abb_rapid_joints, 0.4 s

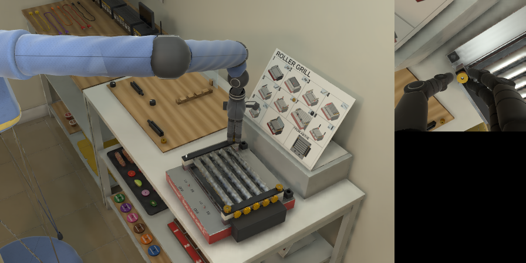R joints 101 51 -126 80 -64 11 -105, 827 -545 1019, 0 0 -100, -71 -70 0, 29, tips 0 -26 176, 15 25 177, -15 25 178. Torso joints 905. Base. Camera -150 -1535 2160, 48 61 -63, 78 -62 0
MoveAbsJ [100.6,51.0,-125.6,80.5,-63.8,10.5,-104.8], vmax, fine, tool0;
g_MoveTo 28.5;
Set_thumb [0.0,-26.0,176.5];
Set_index [15.2,25.0,177.4];
Set_middle [-15.2,25.1,177.6];
Set_torso [904.8];
Set_base [0.0,0.0,0.0];

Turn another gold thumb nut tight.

MoveAbsJ [104.8,49.1,-133.6,81.7,-59.1,13.8,-148.4], vmax, fine, tool0;
g_MoveTo 28.7;
Set_thumb [0.0,-26.0,176.4];
Set_index [15.2,25.8,177.4];
Set_middle [-15.2,25.2,177.6];
Set_torso [903.9];
